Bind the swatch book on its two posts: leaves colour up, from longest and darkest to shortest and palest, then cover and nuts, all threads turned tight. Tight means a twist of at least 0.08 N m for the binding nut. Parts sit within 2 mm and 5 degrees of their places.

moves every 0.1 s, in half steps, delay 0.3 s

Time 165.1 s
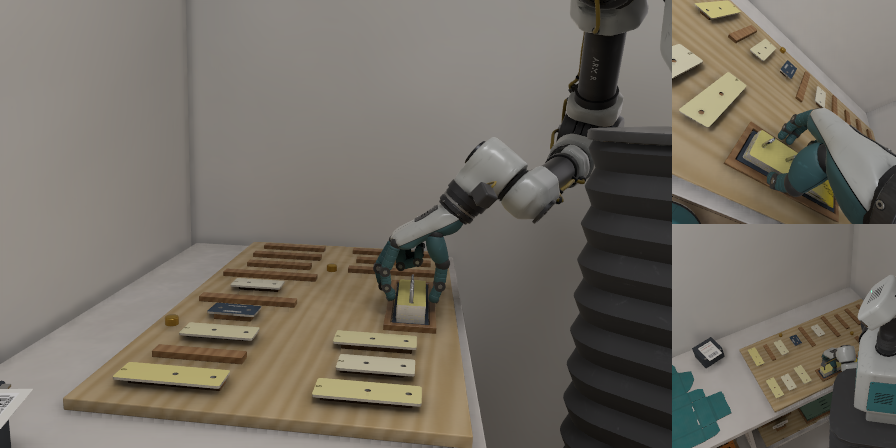C511 R532572476498600501401498514050t515514625i524579625m507579625r490541559l478540554e615514528

R475444459502476499500r500500502l500500502
R456460438502464499500
R439480424499456498500r500501501
R428492421499452498500r500501501l500501501
R424498426500452500500
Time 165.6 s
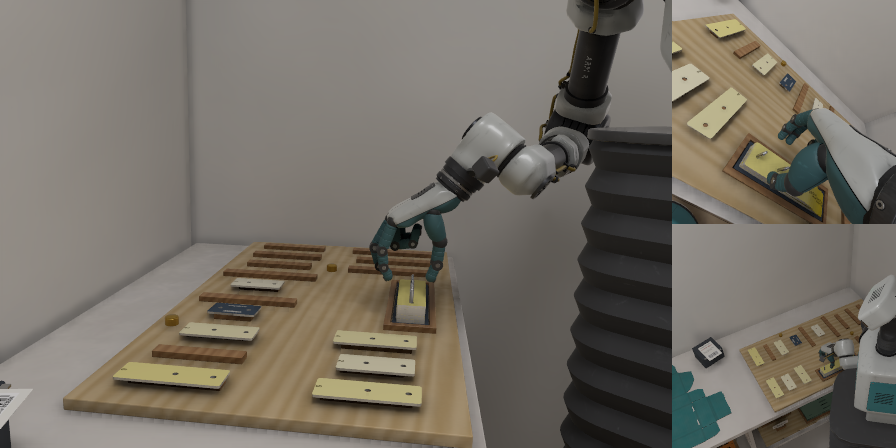C511 R529562473498600501400498506049t515515625i524578625m507579625r490539564l479538558e608513531

R423500428498452501500
R421498428498452501500
R420498430500452500500
R417498430500450500500
R416498432498450501500
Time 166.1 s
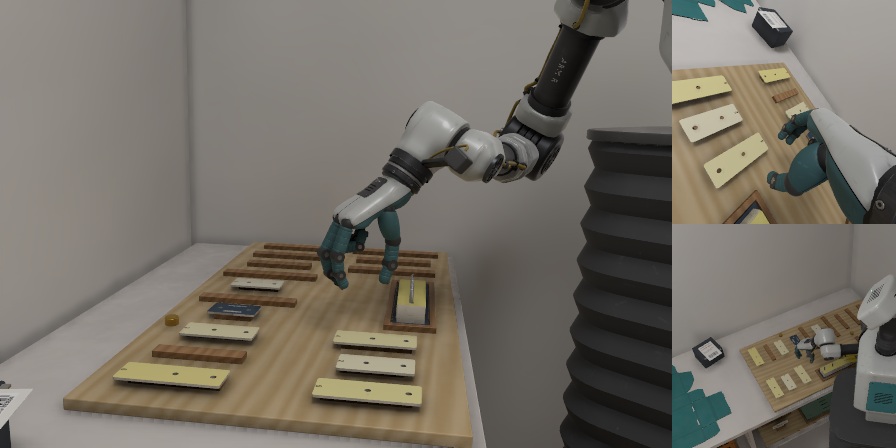C511 R510560453499600501407499462049t515515625i524578625m507579625r490540566l478539560e584519524

R415500435498450501500
R419502438498452501500
R419506438498452501500
R424512442498452501500
R432518449500456500500
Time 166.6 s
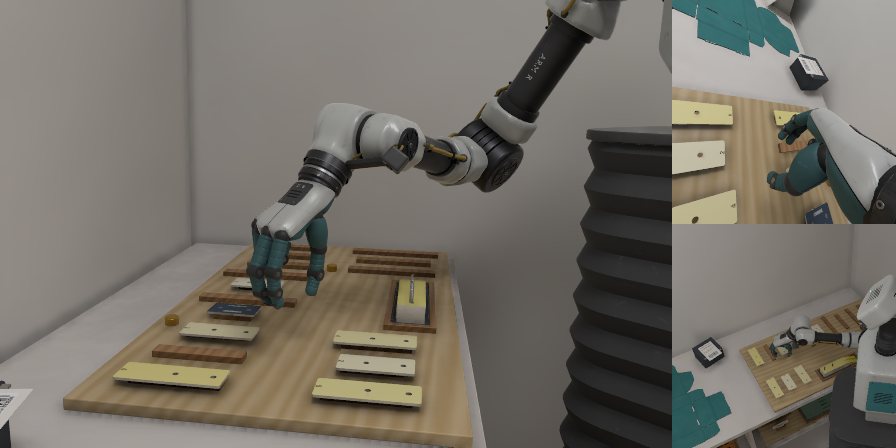C511 R487560435499600500434499424049t515515625i524578625m507579625r490540566l478539560e562522506

R443520456498462501500
R453520462498468501500
R469518474499476503500
R480512481499484503500
R488506491501490502500
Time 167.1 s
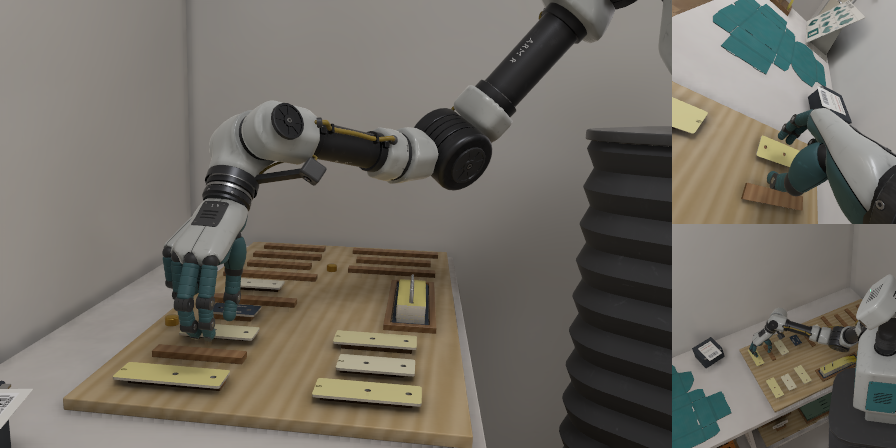C511 R467565420500600498471498404049t515515625i524578625m507579625r490540566l478539560e543516478

R495500496501494502500
hold
hold
hold
hold
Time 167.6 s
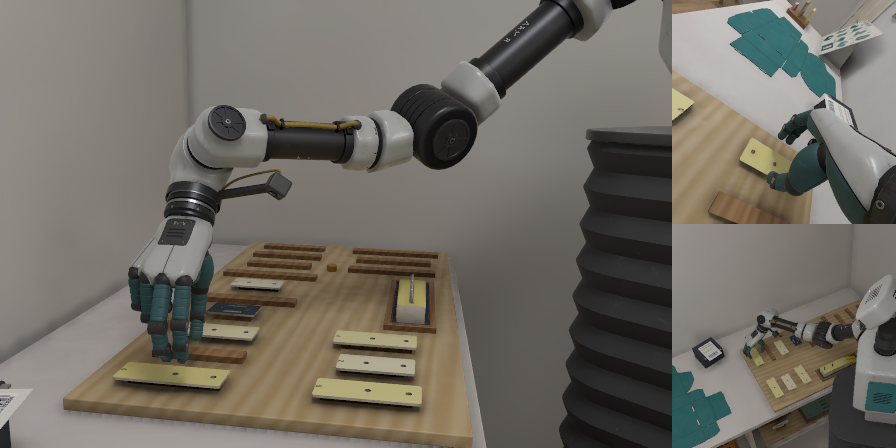C511 R460569415500600498486498401049t515515625i524578625m507579625r490540566l478539560e536508466

hold
R505496502
hold
R504494503
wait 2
R503514501
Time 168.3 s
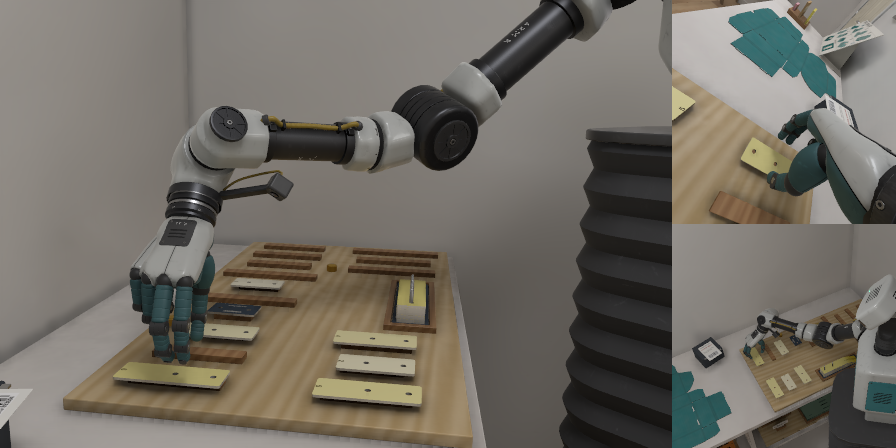C511 R461569416500600498486498401049t515515625i524578625m507579625r490540566l478539560e536509467

R502532499
R503534498
R503526498
R503516501
R504510503
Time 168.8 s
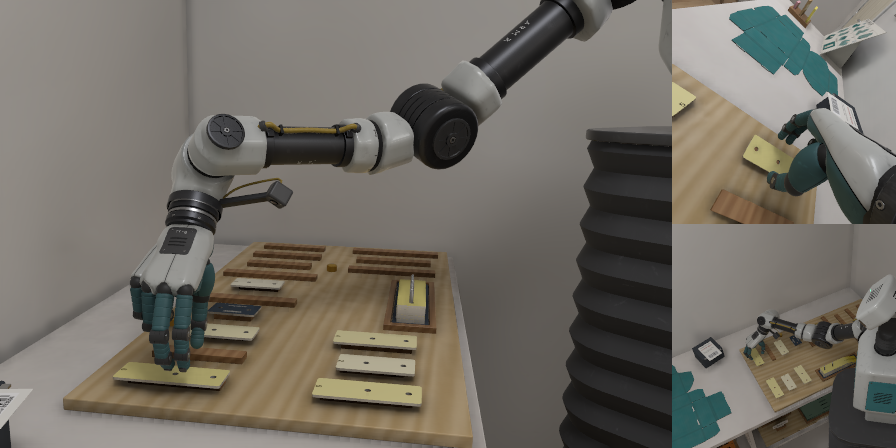C511 R461572416500600498486498401049t515515625i524578625m507579625r490540566l478539560e535508465

R504504500
hold
hold
R503496501
hold
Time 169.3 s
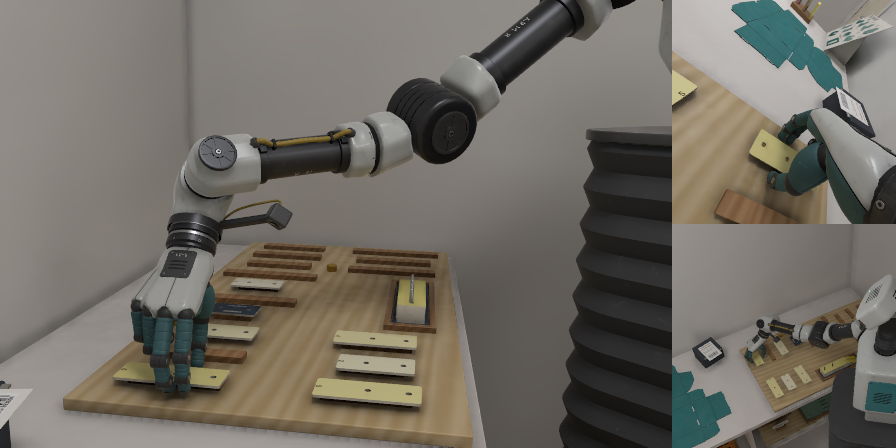C511 R461578416500600498486498401049t515515625i524578625m507579625r490540566l478539560e534506462

hold
Rt500505500i500495500m500495500
hold
Rt500505500i500495500m500495500
Rt500505500i500495500m500495500
Rt500499500i499500500m500495500
